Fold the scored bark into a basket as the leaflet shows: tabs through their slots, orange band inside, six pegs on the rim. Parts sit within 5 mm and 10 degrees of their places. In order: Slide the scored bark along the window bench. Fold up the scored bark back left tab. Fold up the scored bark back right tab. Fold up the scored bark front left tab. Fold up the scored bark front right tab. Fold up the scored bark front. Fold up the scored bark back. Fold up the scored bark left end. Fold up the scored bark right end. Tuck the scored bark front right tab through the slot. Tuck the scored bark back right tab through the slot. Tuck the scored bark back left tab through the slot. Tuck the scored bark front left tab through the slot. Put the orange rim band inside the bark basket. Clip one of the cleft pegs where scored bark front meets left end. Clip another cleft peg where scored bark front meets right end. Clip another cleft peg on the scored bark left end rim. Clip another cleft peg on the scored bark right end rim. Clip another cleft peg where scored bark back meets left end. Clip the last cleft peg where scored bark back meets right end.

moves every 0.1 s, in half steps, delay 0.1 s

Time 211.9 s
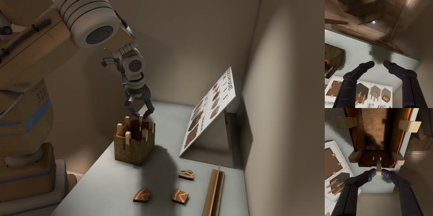C524 R484592434510594532405500531007t500488645i500511646e463504361 L463583480514599506486496599020t500519646i500482646e409503507

hold
R497494499
R498492501
R500492500
hold
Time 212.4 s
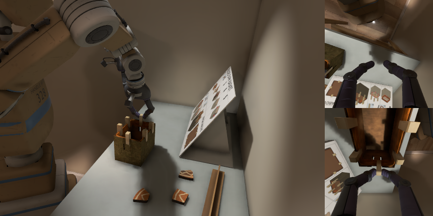C524 R484591434510594532405500531007t500488646i500511646e463504361 L463583480514599506486496599020t500519646i500482646e409503507

R502496499
R503498498
R502500499
R500502500
R500502500
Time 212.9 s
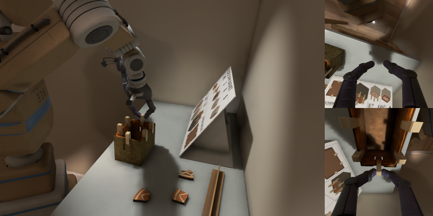C524 R485591434510594532405500531007t500488646i500511646e463504361 L463583480514599506486496599020t500519646i500482646e409503507

R497502499
R497500499
Rt500508497i500489495
R498494501t500503499i500496499
R497488499t500499500i500501500
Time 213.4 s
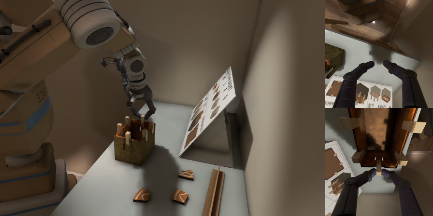C524 R485592434510594532405500531007t500488646i500511646e463504361 L463583480514599506486496599020t500519646i500482646e409503507

R496478501t500497500i500503500
R496470501t500495500i500505500
R498468501t500494500i500506500
R498472501t500497500i500504500
R498480501
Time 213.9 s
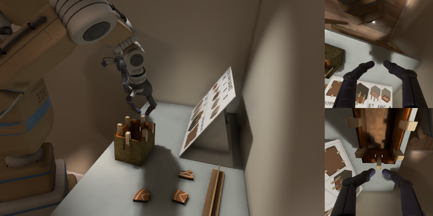C524 R485586434510594532405500531018t500482646i500516647e462502360 L463583480514599506486496599020t500519646i500482646e409503507

R497488499
hold
hold
hold
R492492496500510500500t500488500i500512500
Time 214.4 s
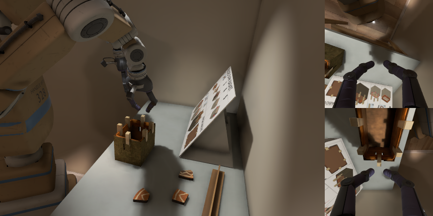C524 R485584434510594532405500531020t500481646i500518647e461501359 L463583480514599506486496599020t500519646i500482646e409503507

R486484490499524503500t500476500i500524500e488486501
R475474481496546505500t500468500i500533500
R465466473496566508500
R457458469494580509500
R456456467494588512500e464464518
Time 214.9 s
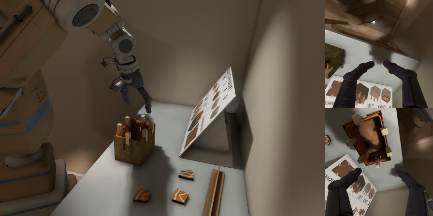C524 R479577427519596522431497572087t500448646i500551647e455494359 L463583479514599506486496599020t500519646i500482646e409503507

R457454466494590512500e461466522
R456454465492590510500e463470523
R460458467492584510500e469478522
R465462471494574509500e475482520
R473472478496556508500e483488514
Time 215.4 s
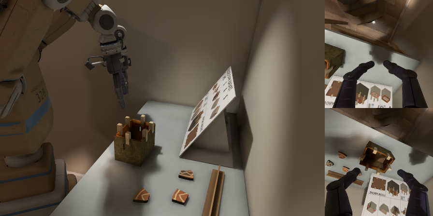C524 R469567418520598503497498600090t500447646i500553647e446488362 L463583480514599506486496599020t500519646i500482646e409503507

R481482486497536507500
R489490495498518504500
hold
hold
R497498499500500500500
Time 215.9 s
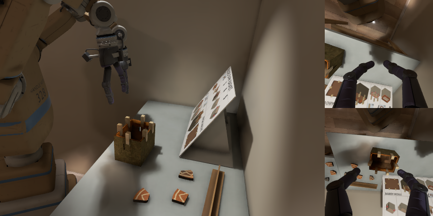C524 R466564416517599496520500598090t500447646i500553647e443486364 L463583480514599506486496599020t500519646i500482646e409503507

hold
hold
hold
hold
hold
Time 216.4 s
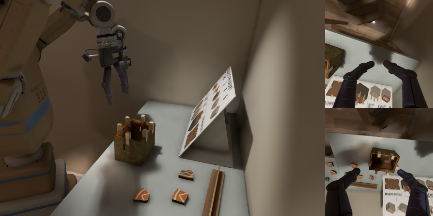C524 R466564416517599496521500598090t500447646i500553647e443486364 L463583480514599506486496599020t500519646i500482646e409503507

hold
hold
hold
hold
hold
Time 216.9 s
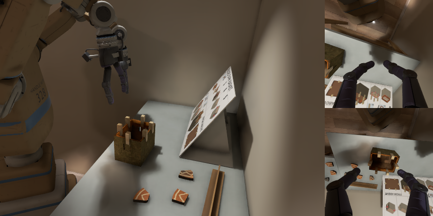C524 R466564416517599496521500598090t500447646i500553647e443486364 L463583480514599506486496599020t500519646i500482646e409503507

done
